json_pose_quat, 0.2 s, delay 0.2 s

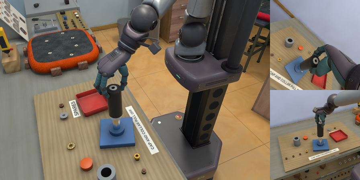R 481 228 1016, 3 1 -100, 98 20 3, 41, tips 15 18 124, 24 73 125, 7 74 125, -9 41 57, -21 41 52. Camera 596 759 1478, -25 -72 -65, -94 34 0
{"arm": {"position": [0.481, 0.228, 1.016], "rotation": [0.009, 0.634, 0.773, 0.011], "gripper": 0.041, "thumb": [0.015, 0.018, 0.124], "index": [0.024, 0.073, 0.125], "middle": [0.007, 0.074, 0.125], "ring": [-0.009, 0.041, 0.057], "little": [-0.021, 0.041, 0.052]}}

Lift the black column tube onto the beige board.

{"arm": {"position": [0.481, 0.228, 1.042], "gripper": 0.026, "thumb": [0.016, 0.041, 0.119], "index": [0.023, 0.062, 0.123], "middle": [0.006, 0.062, 0.122], "ring": [-0.010, 0.042, 0.056], "little": [-0.021, 0.041, 0.051]}}
